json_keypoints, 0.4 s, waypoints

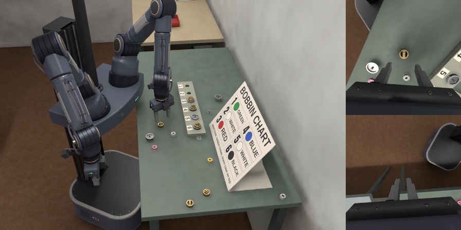R 308 -481 163, 0 0 -100, -50 86 0, 15. L 332 36 72, 0 1 -100, 53 85 1, 56. Base. Camera 889 -1094 1155, -31 70 -65, 91 41 0
{"right": {"points": [308.4, -481.6, 282.8, 316.8, -496.5, 162.7, 299.2, -466.4, 162.8]}, "left": {"points": [331.4, 35.3, 191.7, 352.1, 68.5, 72.1, 311.6, 3.9, 71.4]}, "base": [0.0, 0.0, 0.000]}

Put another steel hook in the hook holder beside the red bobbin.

{"right": {"points": [308.3, -481.9, 282.6, 316.7, -496.7, 162.6, 299.1, -466.6, 162.7]}, "left": {"points": [308.9, -65.1, 188.3, 321.9, -28.5, 68.5, 296.1, -100.2, 68.1]}}
